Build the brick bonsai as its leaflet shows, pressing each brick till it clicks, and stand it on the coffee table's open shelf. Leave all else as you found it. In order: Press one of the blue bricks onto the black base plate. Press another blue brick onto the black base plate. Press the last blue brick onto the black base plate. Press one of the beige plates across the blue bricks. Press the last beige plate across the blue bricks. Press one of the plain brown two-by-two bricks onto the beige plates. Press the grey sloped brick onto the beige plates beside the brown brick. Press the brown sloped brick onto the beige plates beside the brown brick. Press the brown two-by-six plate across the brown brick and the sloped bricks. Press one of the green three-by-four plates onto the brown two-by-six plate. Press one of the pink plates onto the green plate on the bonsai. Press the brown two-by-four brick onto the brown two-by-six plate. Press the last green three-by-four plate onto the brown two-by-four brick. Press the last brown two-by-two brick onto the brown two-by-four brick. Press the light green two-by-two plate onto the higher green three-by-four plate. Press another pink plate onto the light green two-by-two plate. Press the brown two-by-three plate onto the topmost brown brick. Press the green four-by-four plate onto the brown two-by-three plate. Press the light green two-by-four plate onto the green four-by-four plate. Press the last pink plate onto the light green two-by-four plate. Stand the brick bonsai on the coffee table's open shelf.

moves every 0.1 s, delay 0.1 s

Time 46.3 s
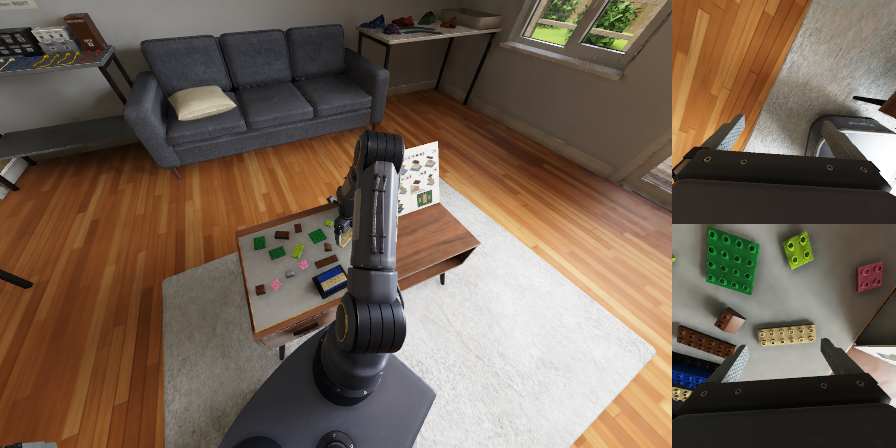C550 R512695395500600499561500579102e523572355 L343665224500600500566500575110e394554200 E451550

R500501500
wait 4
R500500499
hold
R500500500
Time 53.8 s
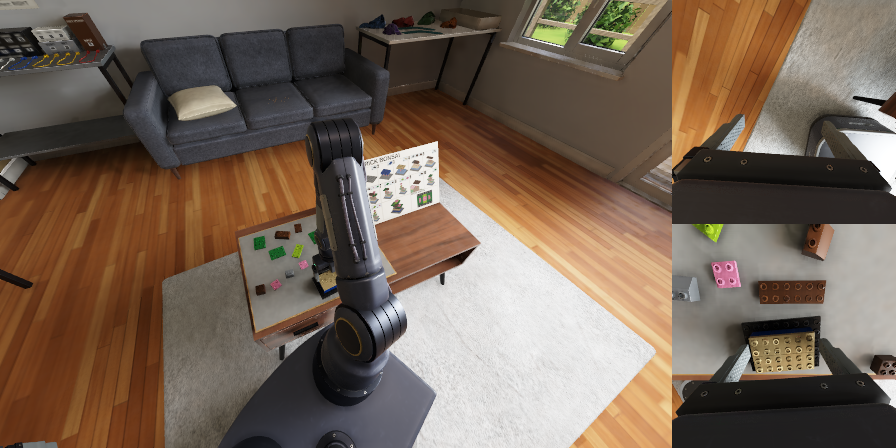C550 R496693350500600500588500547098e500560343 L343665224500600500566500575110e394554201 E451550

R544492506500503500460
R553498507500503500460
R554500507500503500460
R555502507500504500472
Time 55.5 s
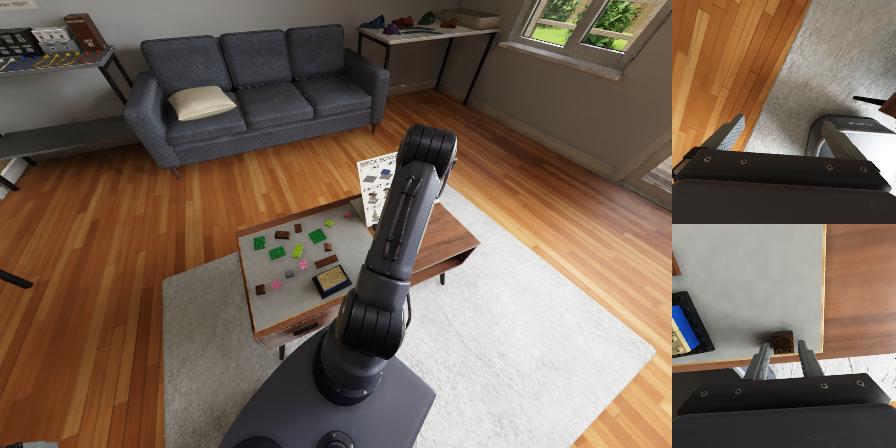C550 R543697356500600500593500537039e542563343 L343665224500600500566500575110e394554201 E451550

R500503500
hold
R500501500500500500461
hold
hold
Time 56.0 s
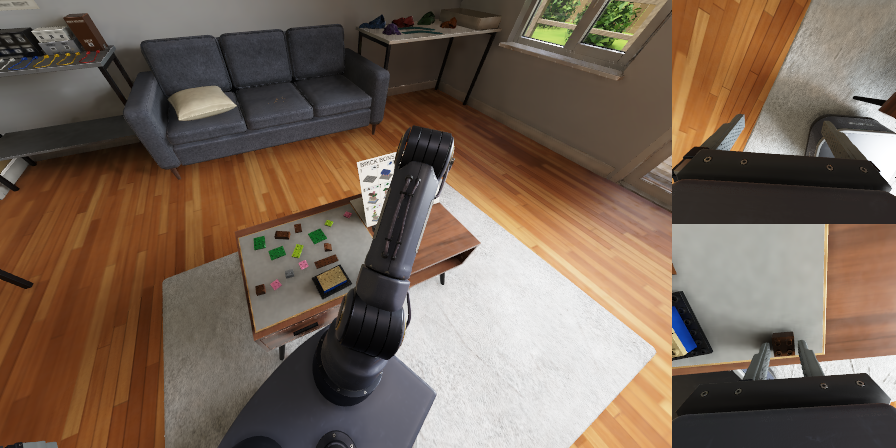C550 R543699356500600500593500537039e542565345 L343665224500600500566500575110e394554201 E451550

hold
hold
hold
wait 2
R499489499
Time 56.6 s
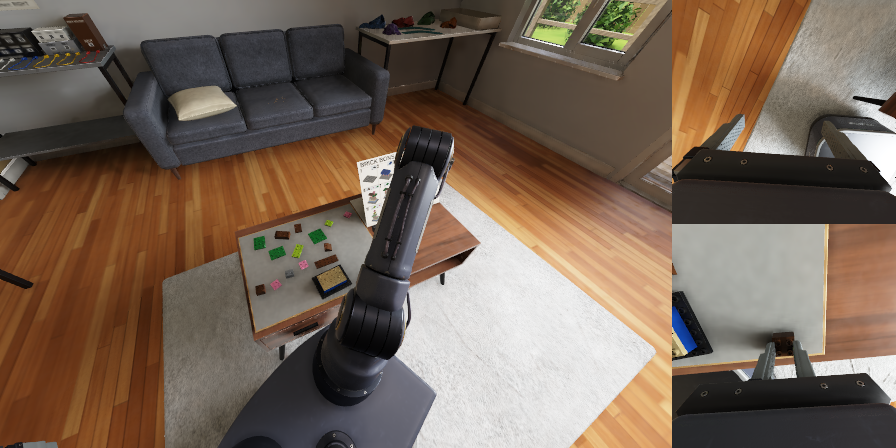C550 R543699356500600500593500537024e542565345 L343665224500600500566500575110e394554201 E451550

R495476498500499500500
R481470496501498500500
R466473493500497500500
R455480490500497500500
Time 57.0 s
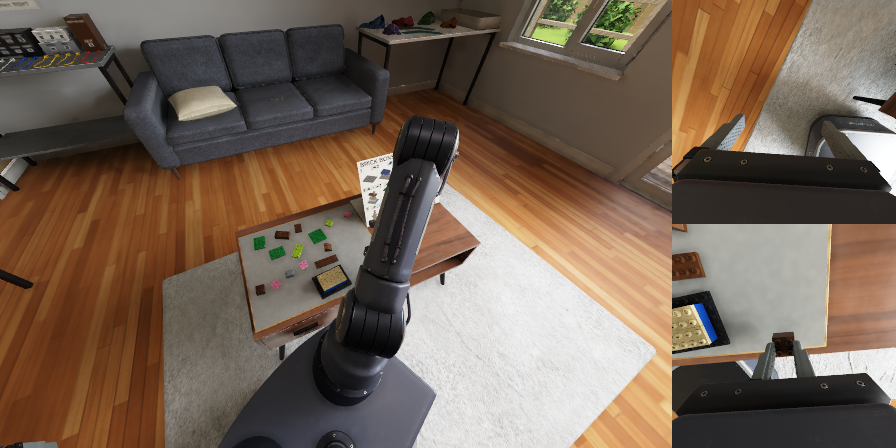C550 R537689355500600500592500539024e539557339 L343665224500600500566500575110e394554201 E451550

R450489489500497500500
R448497489500496500500
R448501489500496500500
R451503489500496500500
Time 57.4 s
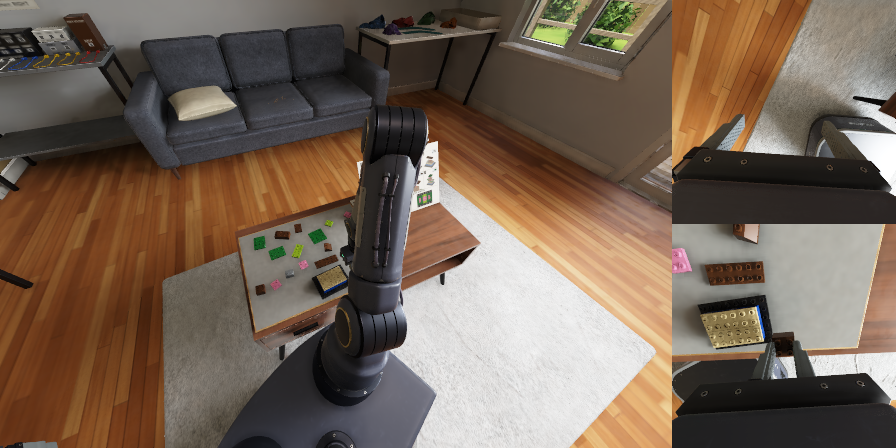C550 R516684351500600500590500544024e523551335 L343665224500600500566500575110e394554201 E451550

R456504490
R466505492500498501500
R476506494
R488508498
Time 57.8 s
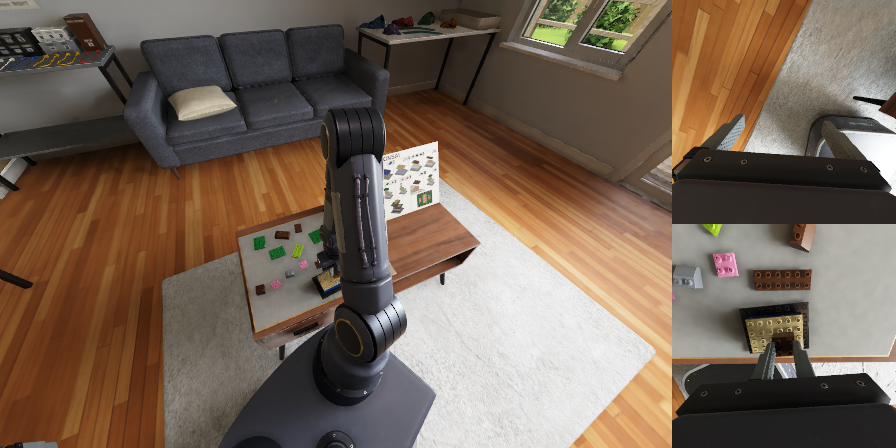C550 R499685347501600500588499547024e507551336 L343665224500600500566500575110e394554201 E451550

R496509500
R500507500
R500504500
R500502500
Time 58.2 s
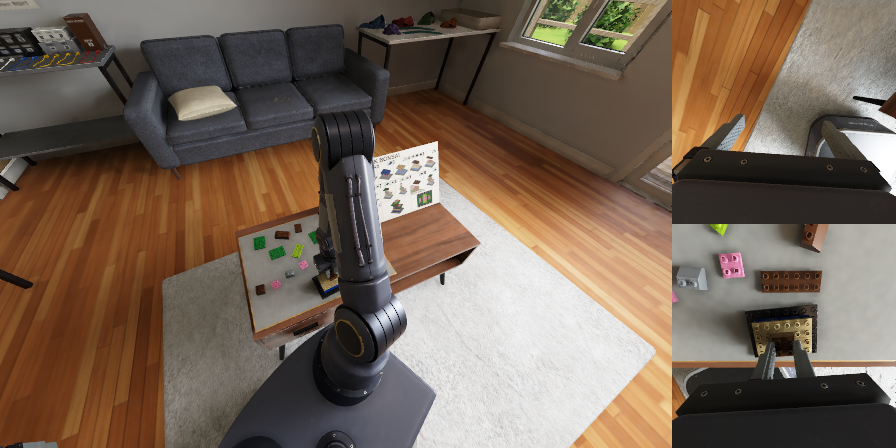C550 R497688347500600500588500547024e503554338 L343665224500600500566500575110e394554201 E451550

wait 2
R501502499
R501503498
R500504499
R500504499
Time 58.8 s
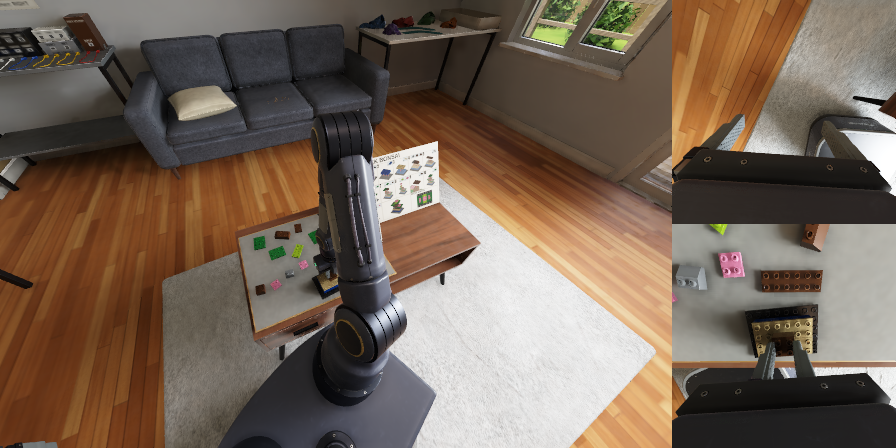C550 R497689346500600500588500547024e503554338 L343665224500600500566500575110e394554201 E451550

hold
R501504500
R501505500
R500506500
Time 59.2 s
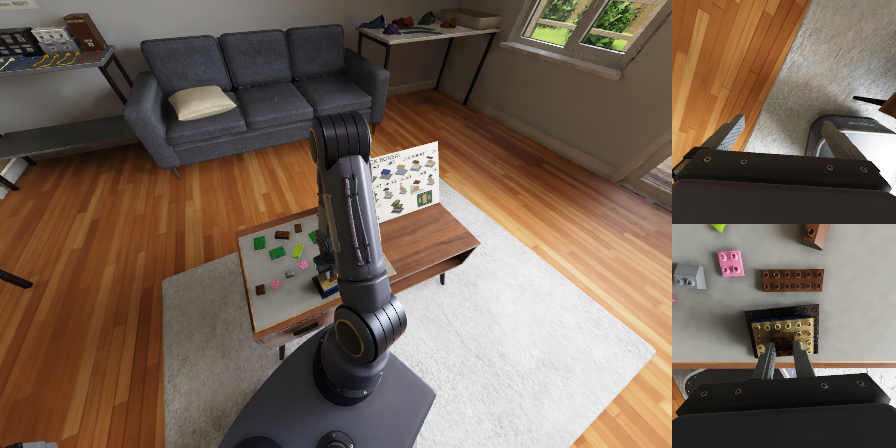C550 R496690346500600500588500547024e502555339 L343665224500600500566500575110e394554201 E451550

R500507500
R500509500
hold
hold
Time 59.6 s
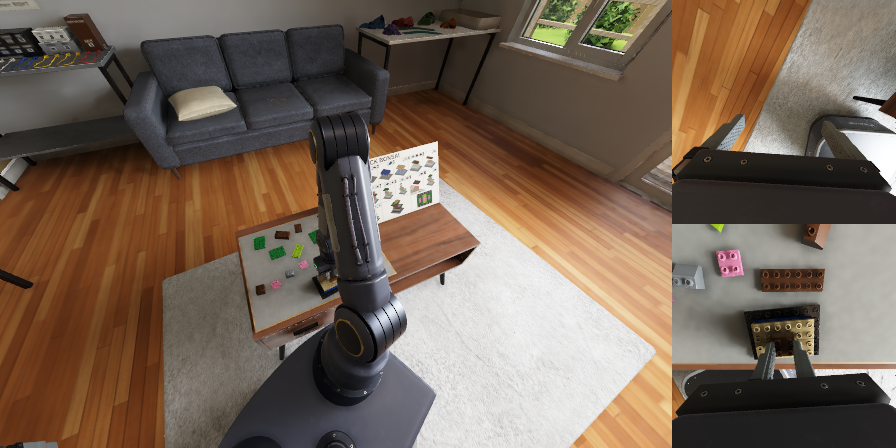C550 R496691346500600500588500547024e501556340 L343666224500600500566500575110e394554201 E451550

R501503500
R501502500500500500510
R501501500
hold
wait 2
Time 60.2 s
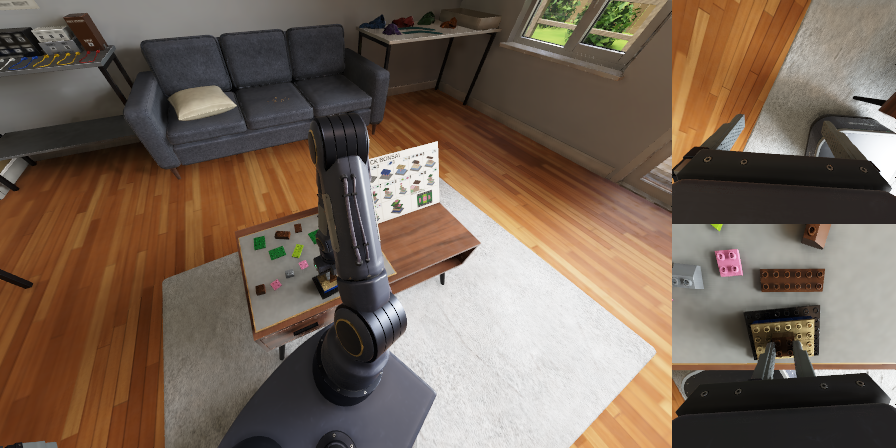C550 R497691346500600500588500547027e501556340 L343665224500600500566500575110e394554201 E451550

hold
R499500500
R496490500
R491481502500501500511
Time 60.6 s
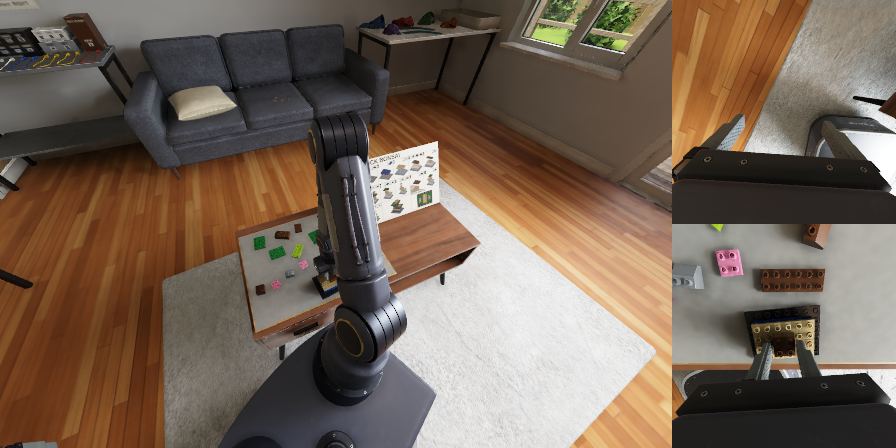C550 R496690346500600500588500547034e501556340 L343665224500600500566500575110e394554201 E451550

R474484505500503500500
R456493508500505500500
R448498509500507500500
R447500510500508500500
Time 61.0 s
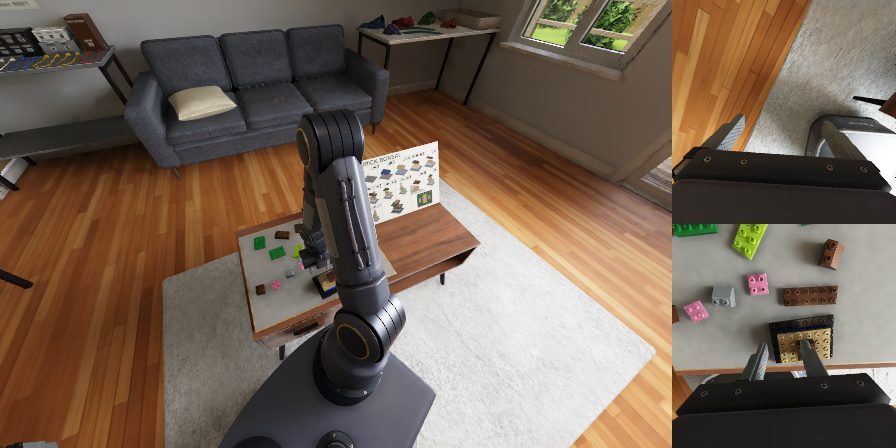C550 R482684349500600500591500542045e498552334 L343665224500600500566500575110e394554201 E451550

R446502510500507500500
R447505510500506501500
R460513508500505501500
R473523505
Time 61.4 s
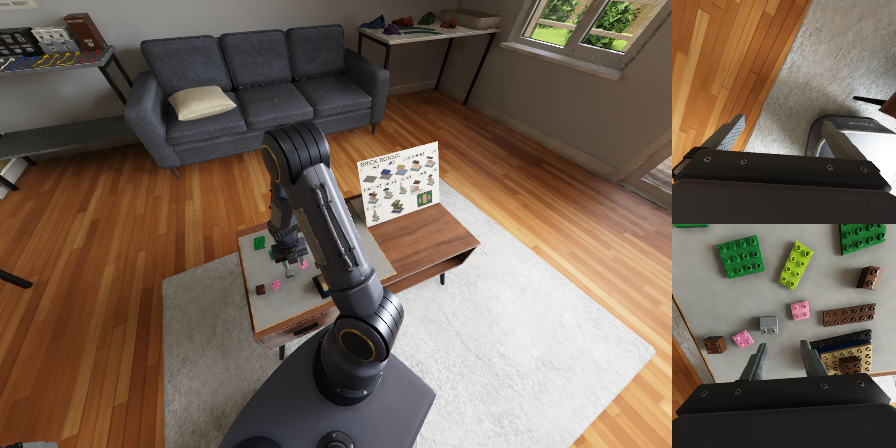C550 R460685353500600500595500532045e484556331 L343665224500600500566500575110e394554201 E451550

R486527502500501500500
R496524501
R501515501
hold
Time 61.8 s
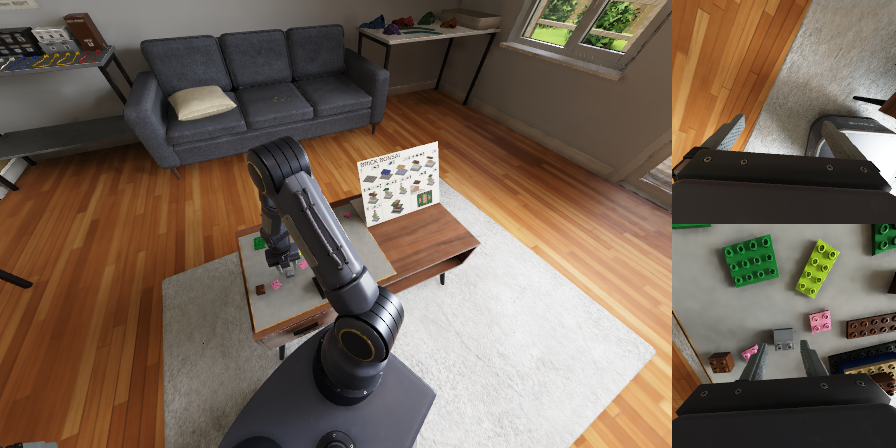C550 R455695354501600500595499531045e475565335 L343665224500600500566500575110e395554201 E451550

hold
hold
R500510499
R500518499
R500517500
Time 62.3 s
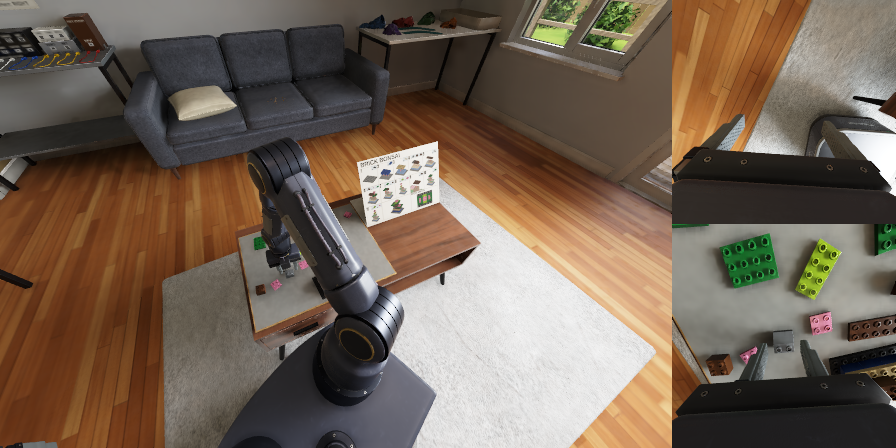C550 R455697354501600500595499531045e474567336 L343665224500600500566500575110e394554201 E451550

R501510500
R501505500
hold
hold
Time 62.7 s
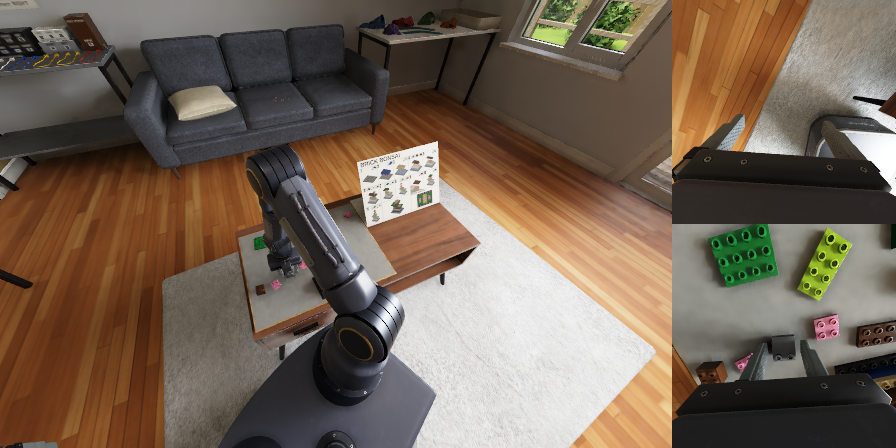C550 R455702354501600500595499531045e472570338 L343665224500600500566500575110e395554201 E451550

R500501500500500501460
R500501500500501501460
R501501500500501500460
hold
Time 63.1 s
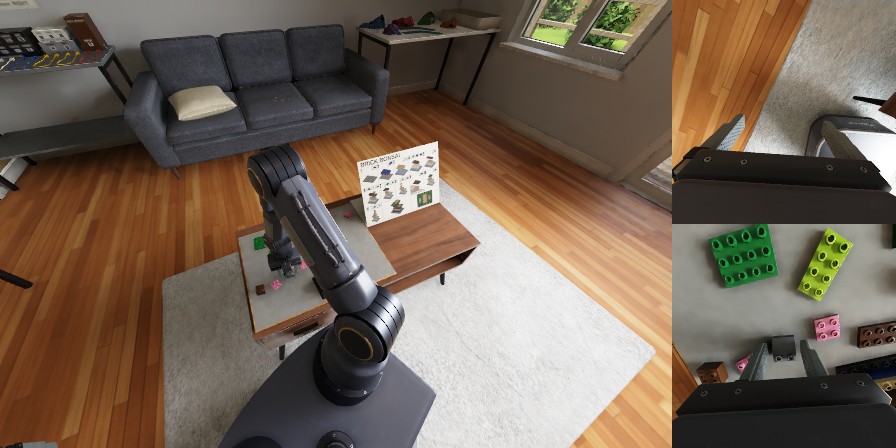C550 R455702354500600500595500530039e472570338 L343665224500600500566500575110e394554201 E451550

R501500500500500500467
hold
R500501499
hold
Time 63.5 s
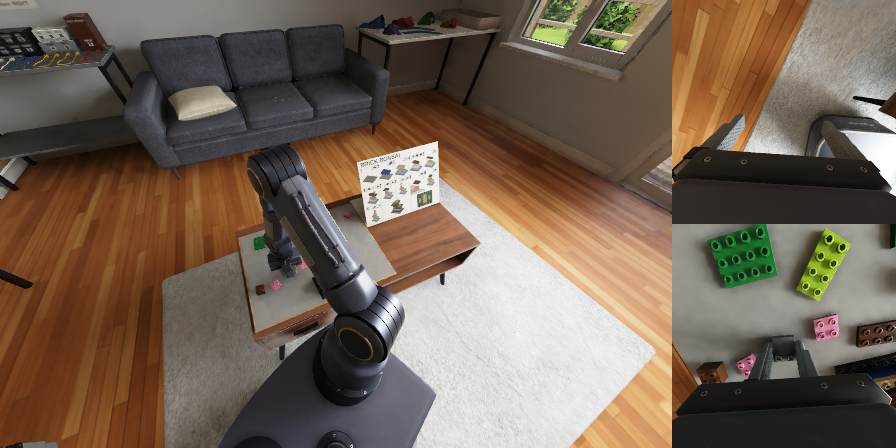C550 R455702354500600500595500530030e472570338 L343665224500600500566500575110e394554201 E451550

hold
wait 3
R502488500500494500500
R503475499500486500500
R509468497500475500500
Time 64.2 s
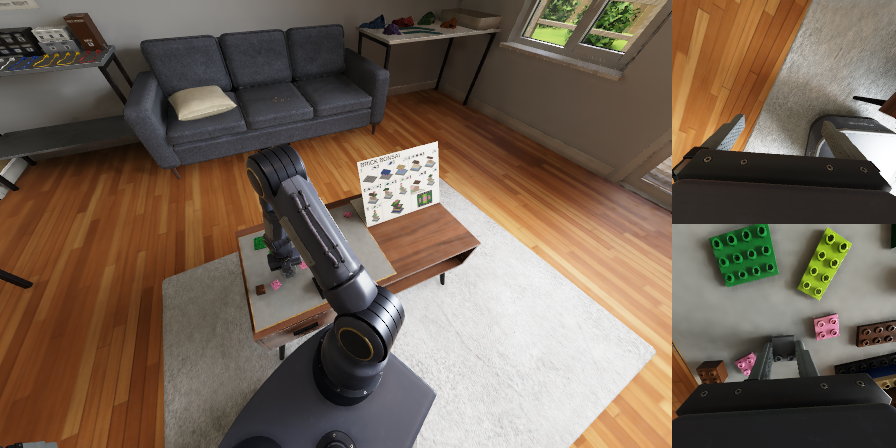C550 R455700354500600500594500533030e473569337 L343665224500600500566500575110e395554200 E451550

R516470495500465500500
R522477493500460500500
R527485491500458500500
R529492490500458500500
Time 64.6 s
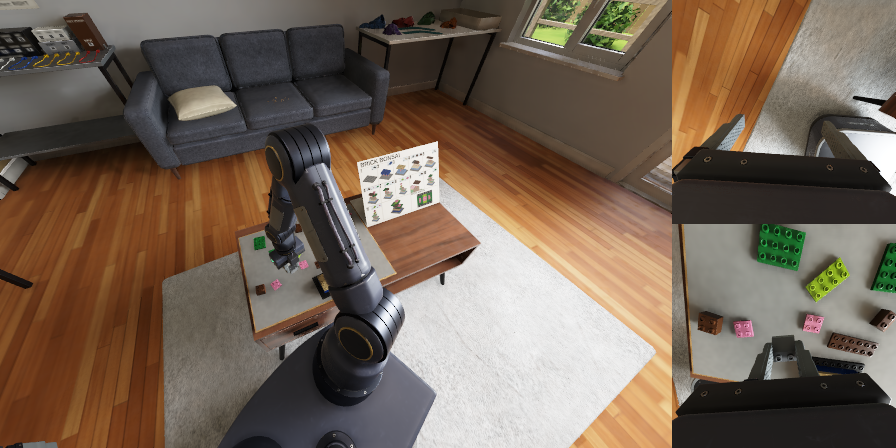C550 R461687352500600500569500573030e486558335 L343665224500600500566500575110e394554201 E451550

R530496490500457500500
R530499490500457500500
R531501489500457500500
R531502489500461500500
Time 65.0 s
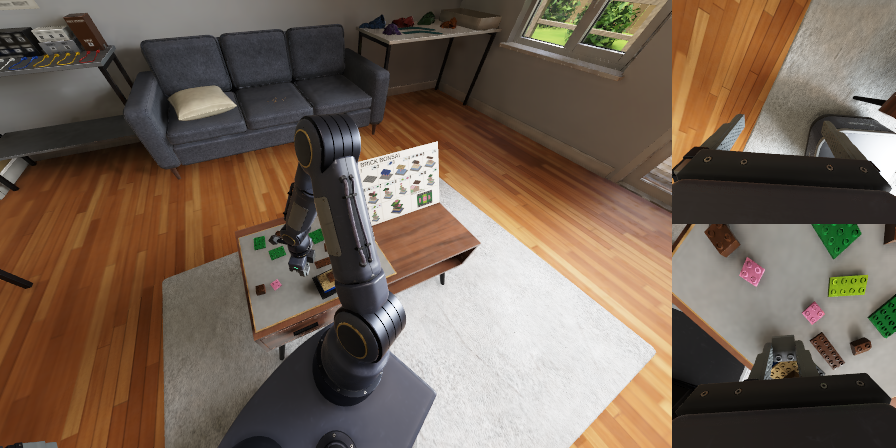C550 R474684348500600500511500599030e498554337 L343665224500600500566500575110e394554201 E451550

R531503489500465499500
R527505491500473499500
R521508492500481500500
R511511495500491500500
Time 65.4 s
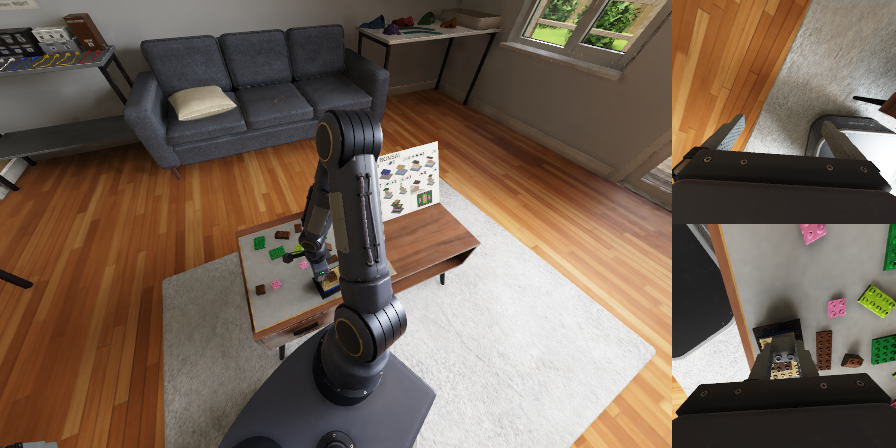C550 R486685343500600500460500592030e506553337 L343665224500600500566500575110e394554201 E451550

R504513498500497500500
R501512500
R500510500
R500508499
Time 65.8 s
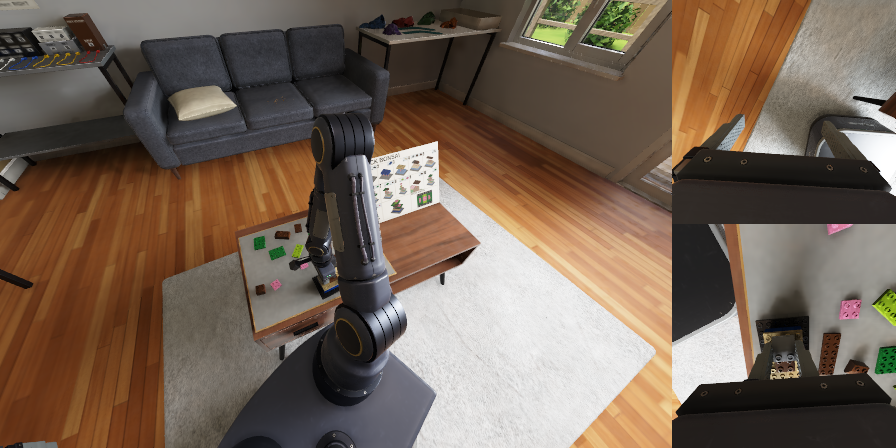C550 R489689342500600500453500588030e503556340 L343665224500600500566500575110e394554201 E451550

R500506499
hold
hold
hold
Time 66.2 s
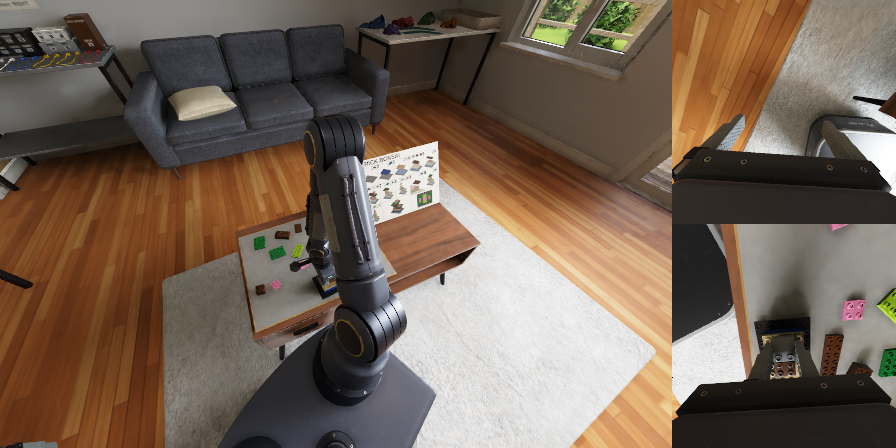C550 R489691342500600500453500588030e500557341 L343665224500600500566500575110e394554201 E451550

hold
hold
R500503499
hold
R501502499
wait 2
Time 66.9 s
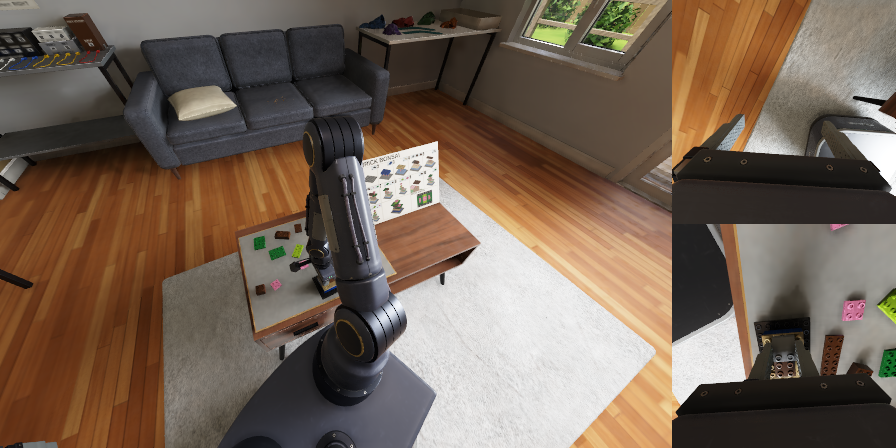C550 R489692342500600500453500588030e499557341 L343665224500600500566500575110e394554201 E451550

R502502499
R503503499
R502504499
R501504499
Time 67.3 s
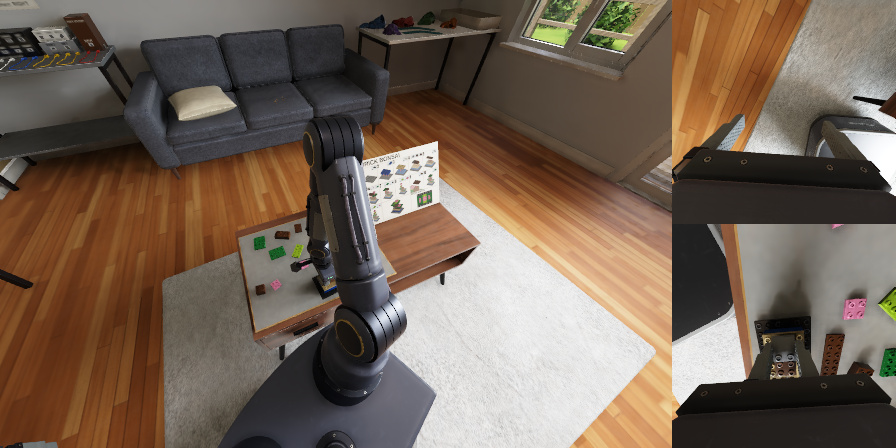C550 R490692342500600500453500588030e499558341 L343665224500600500566500575110e394554201 E451550

R501504499
R501505499
R500505499
R500506499
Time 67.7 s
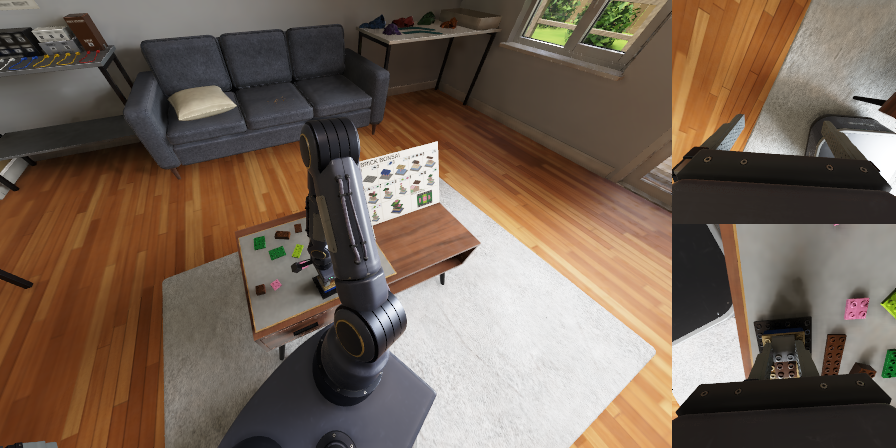C550 R490693342500600500453500588030e498558341 L343665224500600500566500575110e394554201 E451550

R500507499
R500508499
hold
hold
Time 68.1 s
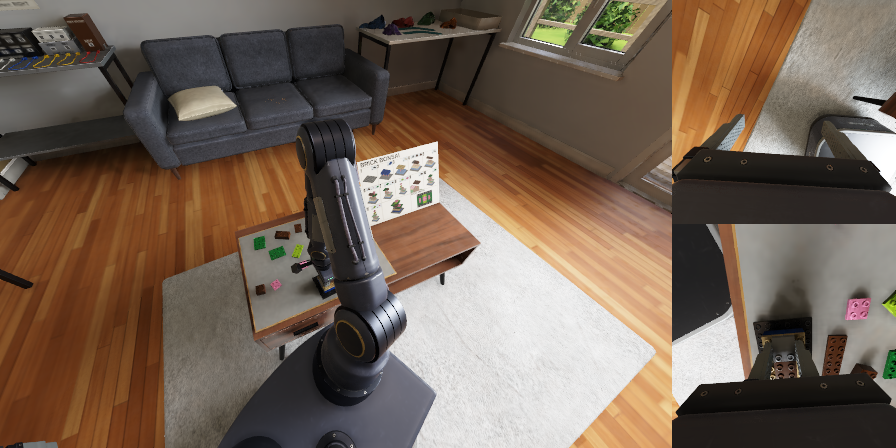C550 R490694343500600500453500588030e496559341 L343665224500600500566500575110e394554201 E451550

R500504499
R501502499500500500511
hold
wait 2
R500499499
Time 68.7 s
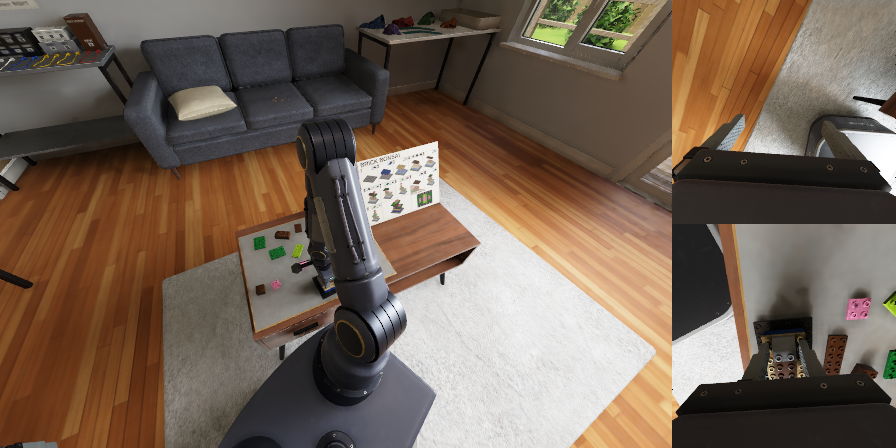C550 R490694342500600500453500588041e496559341 L343665224500600500566500575110e394554201 E451550

R500487499
R501475502500500501504
R502471518500503501500
R503474536500507500500
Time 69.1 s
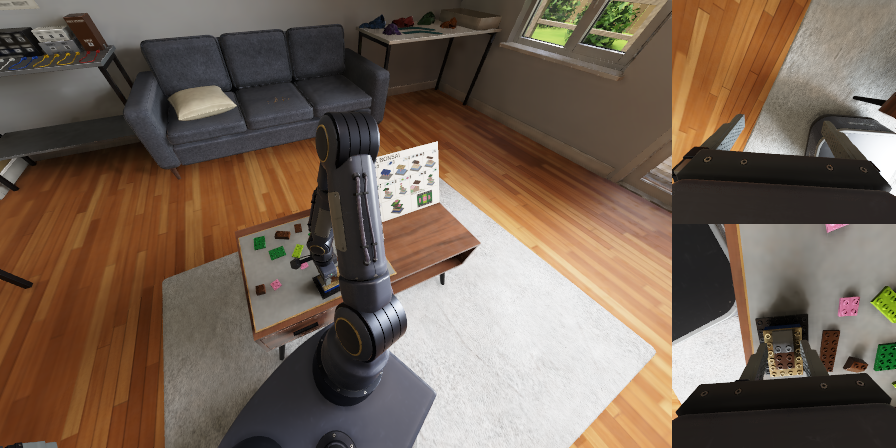C550 R490686344500600500453500588045e505555339 L343665224500600500566500575110e394554201 E451550

R503483549500510500500
R503494555500512500500
R503504557500513500500
R503511554500512500500
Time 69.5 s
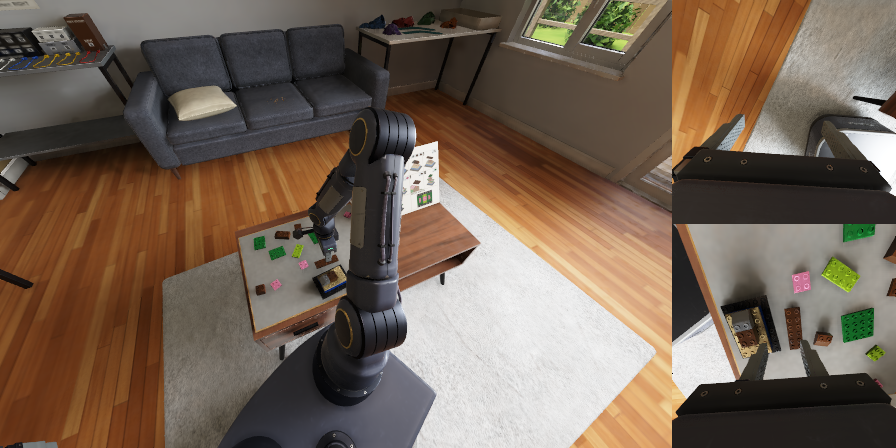C550 R491680365500600500468500595045e520554340 L343665224500600500566500575110e394554201 E451550

R503522545500511500500
R502531535501509500500
R501533522501507500500
R501528510501504500500
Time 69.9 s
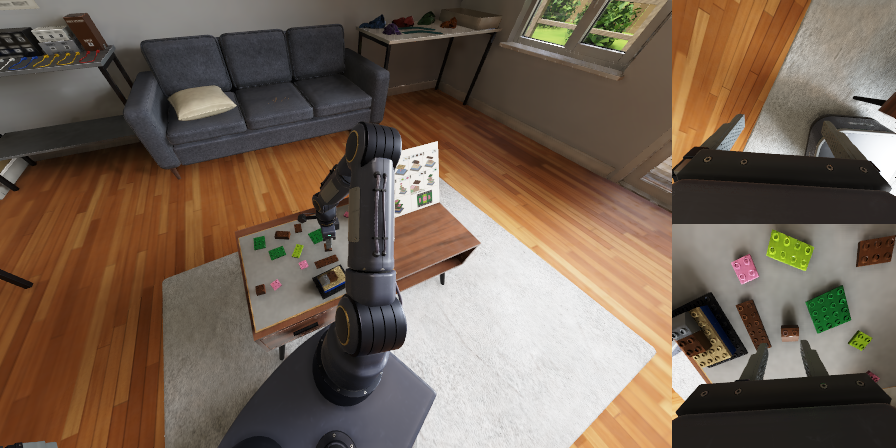C550 R492690383500600499482501598045e519565350 L343665224500600500566500575110e394554200 E451550

R501516503501502500500
hold
R500501499
R500501499
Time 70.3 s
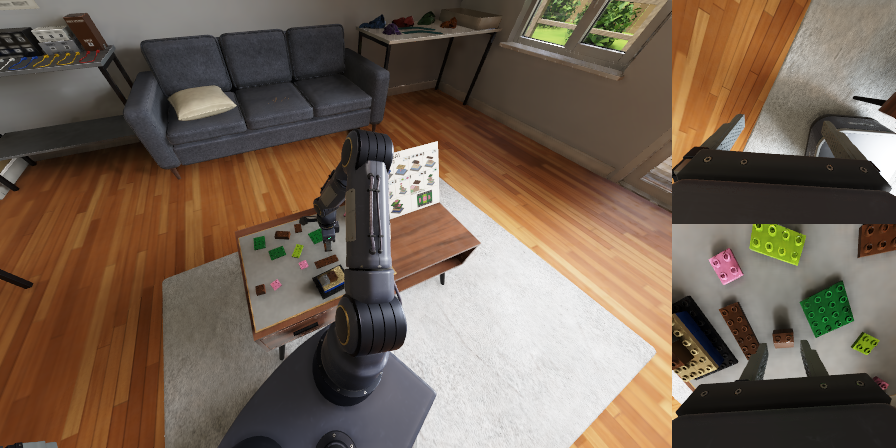C550 R492695385500600500485500599045e517571354 L343665224500600500566500575110e394554200 E451550

R500502500
R500510499
R499518499
R499517499
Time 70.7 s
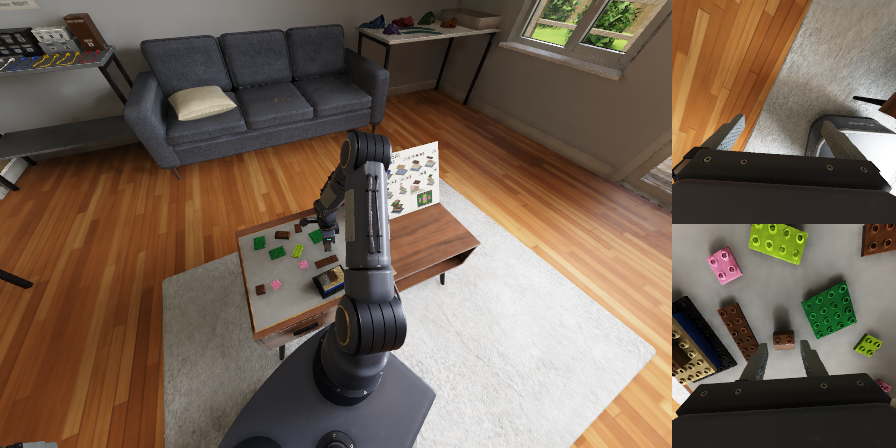C550 R492698384500600500485500599045e516572355 L343665224500600500566500575110e394554201 E451550

R500511499
hold
hold
hold
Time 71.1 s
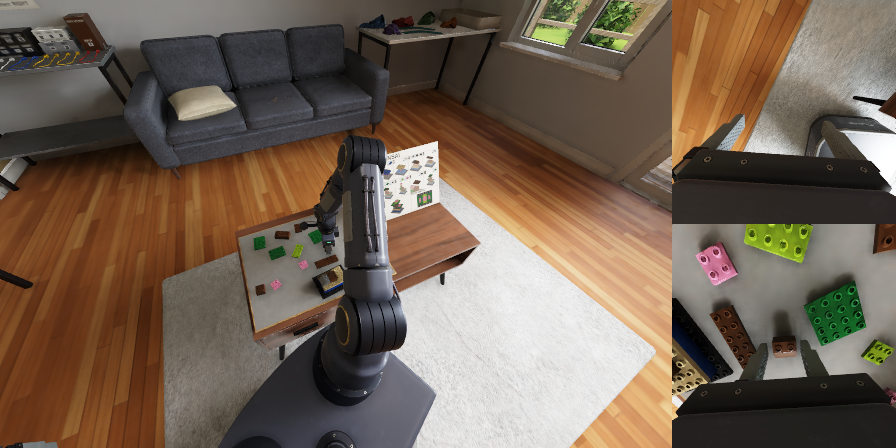C550 R492702384500600500485500599045e515575357 L343665224500600500566500575110e394554200 E451550

R500501500500500500460
R500501500500500500460
R500501500500500500460
R501501500500500500463
hold
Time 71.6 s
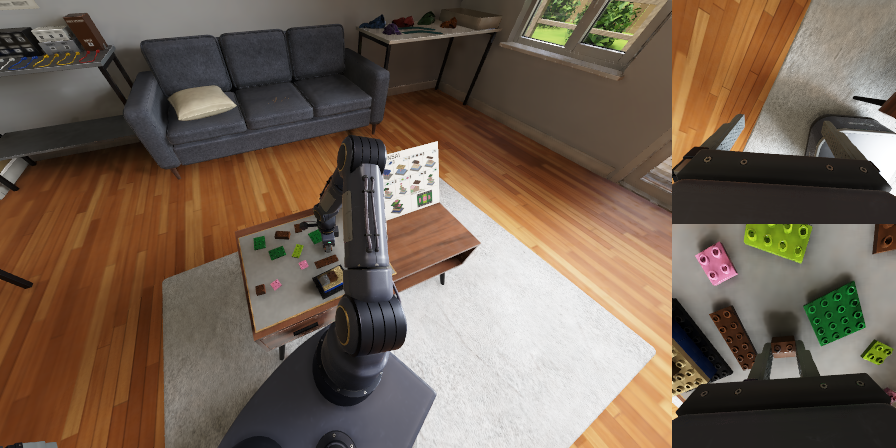C550 R492702384500600500485500599030e514575357 L343665224500600500566500575110e394554200 E451550

hold
hold
R500501499
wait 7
R500500500
hold
hold
hold
R501487499500499500500
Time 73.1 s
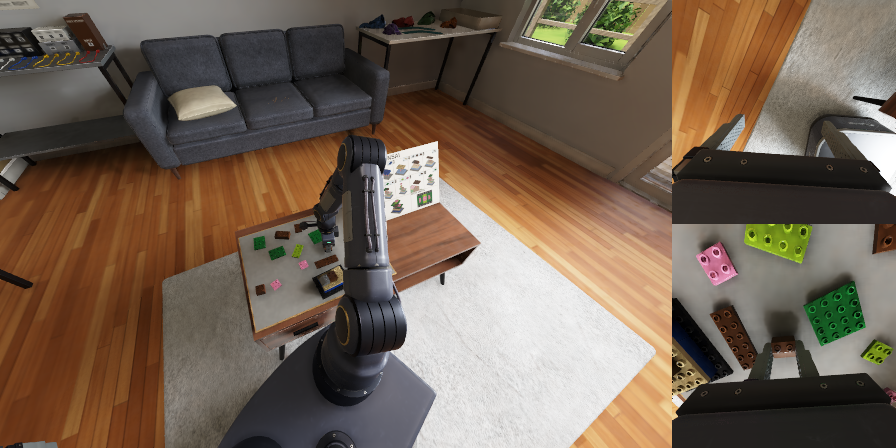C550 R492702384500600500485500599030e515575357 L343665224500600500566500575110e394554200 E451550

R502472496500497500500
R506463484500493501500
R511464470500489500500
R516475459500487500500
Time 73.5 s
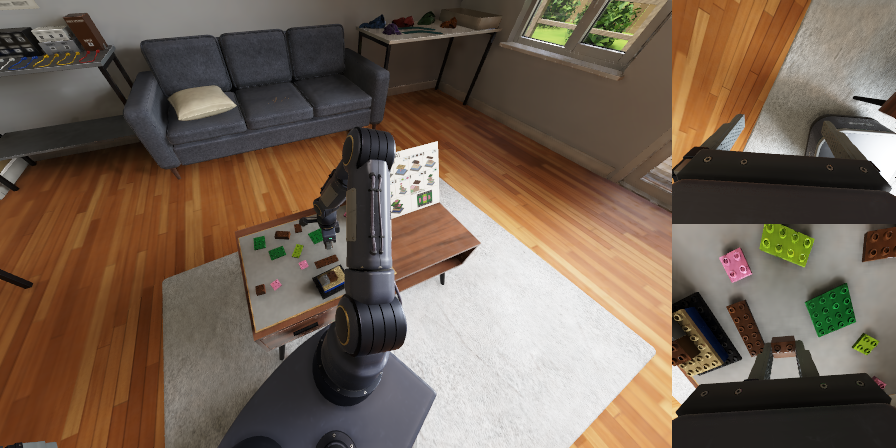C550 R493692381500600500480500598030e518567351 L343665224500600500566500575110e394554200 E451550

R518489451500486500500
R519499450500487500500
R517502452500488500500
R513505462499491500500
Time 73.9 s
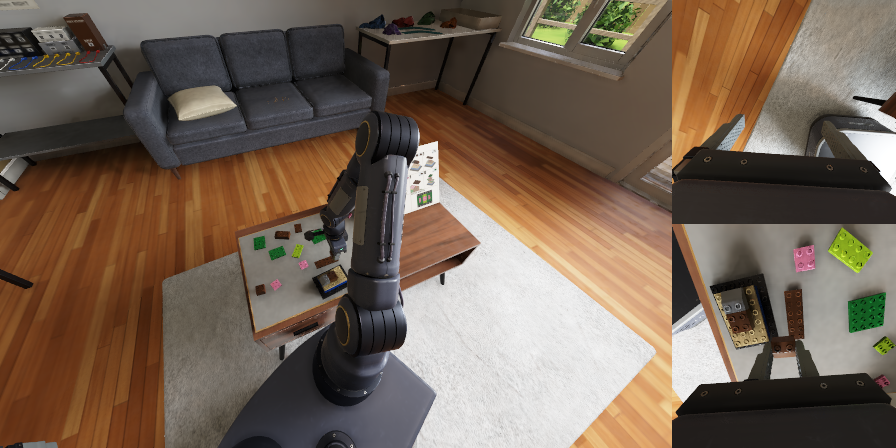C550 R500685362500600501461499592030e523556341 L343665224500600500566500575110e394554201 E451550

R509508473499495500500
R505511486
R502512495
R501512499
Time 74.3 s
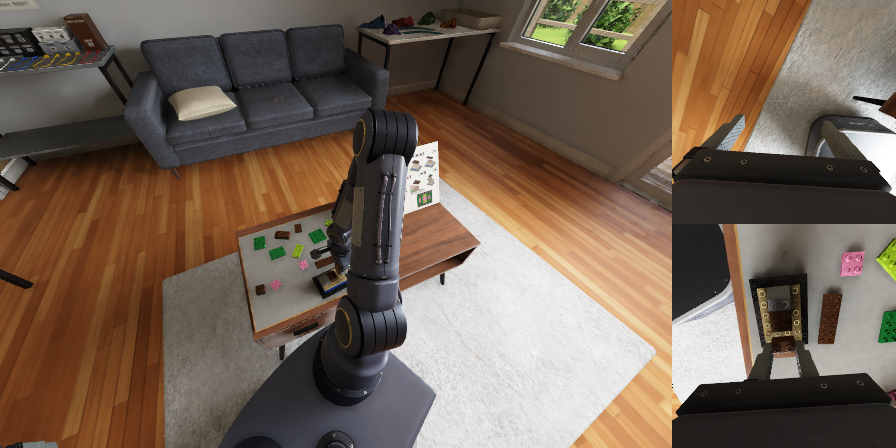C550 R504687350500600500453500588030e520554340 L343665224500600500566500575110e394554201 E451550

R501511500
R500508500
R500506500
hold
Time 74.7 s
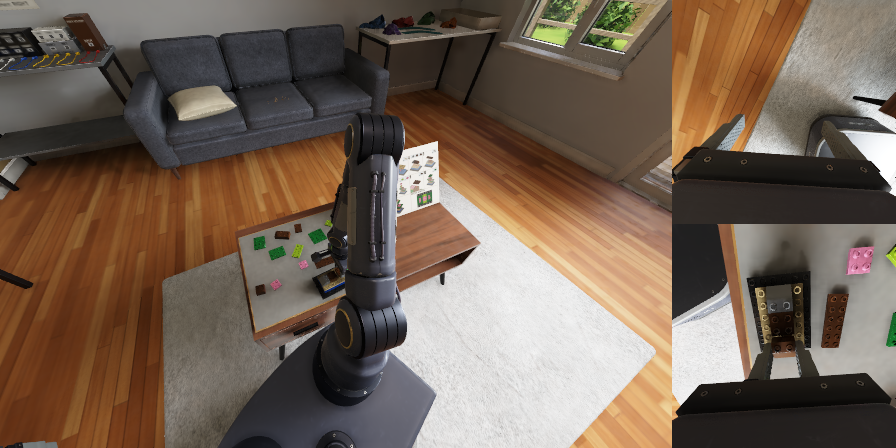C550 R504691350500600500453500588030e517557343 L343665224500600500566500575110e394554201 E451550

hold
hold
R498502498500499500500
R497503498
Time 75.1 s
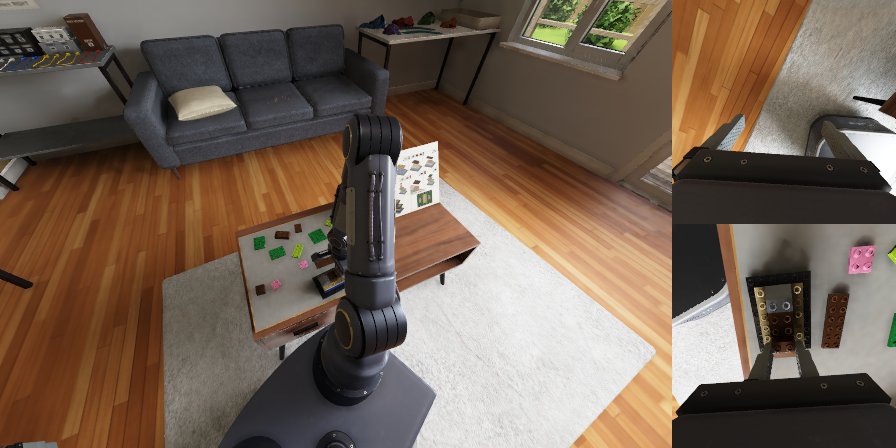C550 R504692350500600500453500588030e516558344 L343665224500600500566500575110e394554201 E451550

R498504498
R500504499
R500504499
R500505499
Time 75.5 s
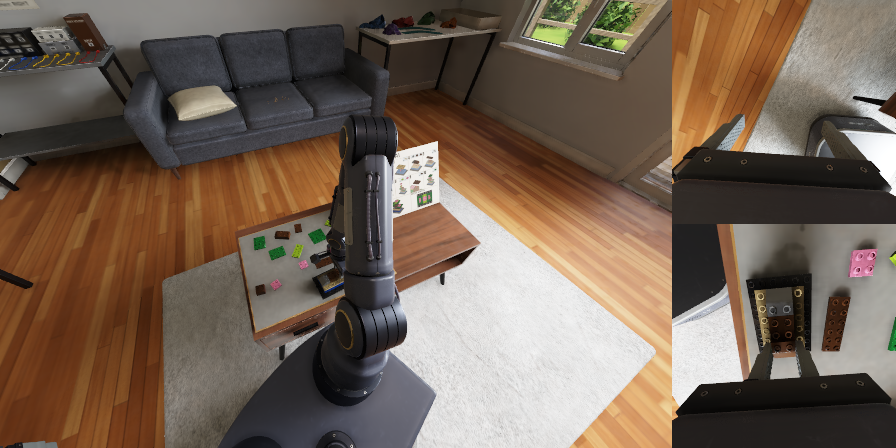C550 R504692350500600500453500588030e515558344 L343665224500600500566500575110e394554201 E451550

R500505499
R500505499
R500506499
R500508499
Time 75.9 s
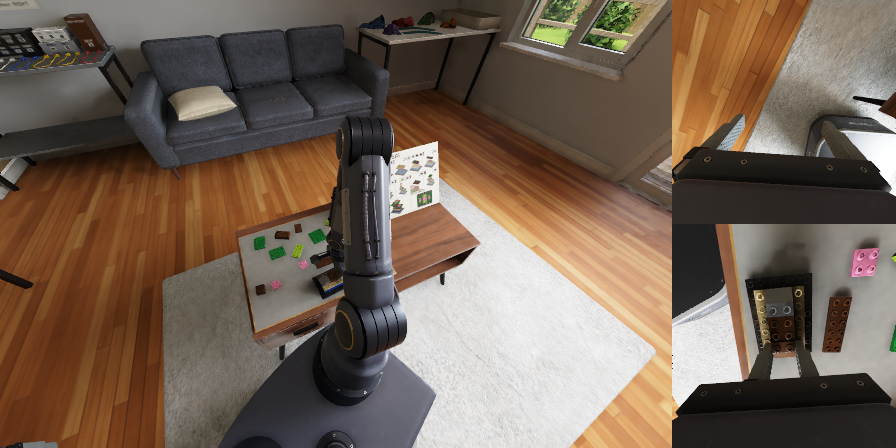C550 R503693350500600500453500588030e513559345 L343665224500600500566500575110e394554201 E451550

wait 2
R500503499
R500501499500500500510
R500501499500500500508
hold
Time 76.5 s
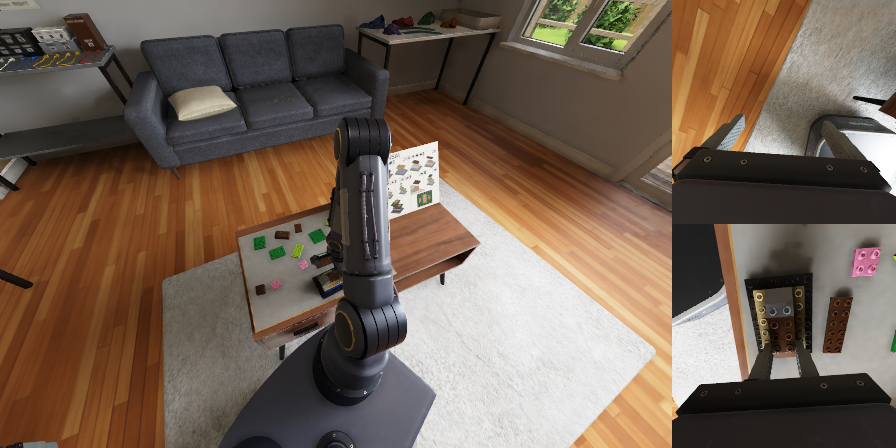C550 R503694350500600500453500588030e512560345 L343665224500600500566500575110e394554201 E451550

hold
hold
hold
R500499499
